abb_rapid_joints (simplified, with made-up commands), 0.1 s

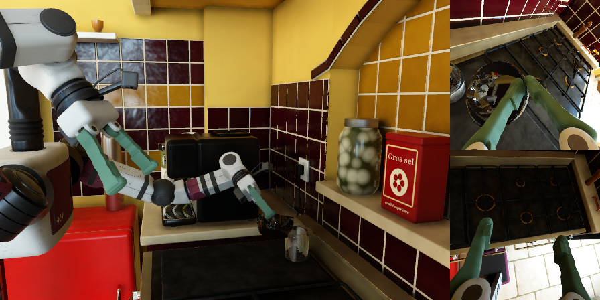R joints 43 135 125 -61 81 58, 295 -298 1297, 57 -22 -79, -36 -93 0, 100. L joints 57 16 53 -113 76 -9, 628 29 1091, 35 -78 -52, -45 -62 64, 1. Torso joints 793. Camera 334 -797 1409, 20 97 -16, 98 -20 0
T_ROB_R: MoveAbsJ [43.0,135.0,125.2,-61.3,80.7,58.1], v10, fine, tool0;
T_ROB_R: g_MoveTo 100.0;
T_ROB_L: MoveAbsJ [56.7,16.3,52.8,-112.7,75.6,-8.9], v10, fine, tool0;
T_ROB_L: g_MoveTo 1.3;
Set_torso [793.2];

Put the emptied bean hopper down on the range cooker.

T_ROB_R: MoveAbsJ [43.1,135.0,125.2,-61.3,80.7,58.1], v10, fine, tool0;
T_ROB_L: MoveAbsJ [53.3,14.5,61.7,-122.5,79.1,-13.0], v400, fine, tool0;
T_ROB_L: g_MoveTo 0.2;
